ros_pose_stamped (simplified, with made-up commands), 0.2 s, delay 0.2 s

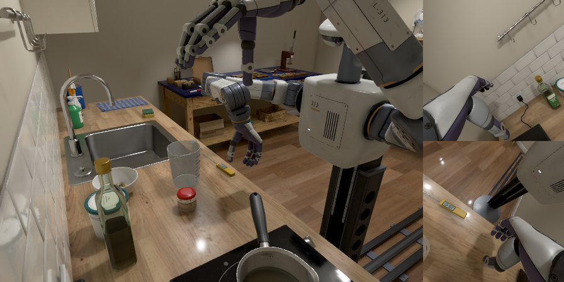R 437 -51 132, 38 7 -92, -92 -4 -38, 50, tips 15 14 124, 21 79 125, 4 79 125, -13 79 121, -27 82 109. L 658 241 486, 34 0 -94, -94 -1 -34, 96, tips 15 12 123, 21 -106 124, 4 -106 125, -13 -107 122, -28 -104 102. Base. Camera 842 609 554, -38 -82 -42, -90 43 -2
right_pose: {position: {x: 0.4368, y: -0.0507, z: 0.1317}, orientation: {x: -0.711, y: 0.675, z: -0.116, w: 0.159}}
right_gripper: {position: 0.0501}
right_thumb: {thumb_x: 0.0150, thumb_y: 0.0141, thumb_z: 0.1245}
right_index: {index_x: 0.0211, index_y: 0.0791, index_z: 0.1253}
right_middle: {middle_x: 0.0037, middle_y: 0.0792, middle_z: 0.1251}
right_ring: {ring_x: -0.0125, ring_y: 0.0794, ring_z: 0.1212}
right_little: {little_x: -0.0272, little_y: 0.0824, little_z: 0.1094}
left_pose: {position: {x: 0.6582, y: 0.2413, z: 0.4856}, orientation: {x: -0.699, y: 0.694, z: -0.121, w: 0.121}}
left_gripper: {position: 0.0960}
left_thumb: {thumb_x: 0.0151, thumb_y: 0.0120, thumb_z: 0.1231}
left_index: {index_x: 0.0211, index_y: -0.1057, index_z: 0.1242}
left_middle: {middle_x: 0.0040, middle_y: -0.1062, middle_z: 0.1253}
left_ring: {ring_x: -0.0125, ring_y: -0.1069, ring_z: 0.1215}
left_little: {little_x: -0.0281, little_y: -0.1044, little_z: 0.1022}
base: {forward: 0.0000, left: 0.0000, turn_left: 0.000}

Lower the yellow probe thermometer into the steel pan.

right_pose: {position: {x: 0.4154, y: -0.1469, z: 0.1016}, orientation: {x: -0.749, y: 0.660, z: -0.066, w: 0.019}}
right_gripper: {position: 0.0502}
right_thumb: {thumb_x: 0.0151, thumb_y: 0.0141, thumb_z: 0.1245}
right_ring: {ring_x: -0.0127, ring_y: 0.0790, ring_z: 0.1214}
right_little: {little_x: -0.0272, little_y: 0.0816, little_z: 0.1092}
left_pose: {position: {x: 0.6580, y: 0.2411, z: 0.4858}, orientation: {x: -0.699, y: 0.694, z: -0.121, w: 0.121}}
base: {forward: -0.0001, left: 0.0000, turn_left: 0.000}
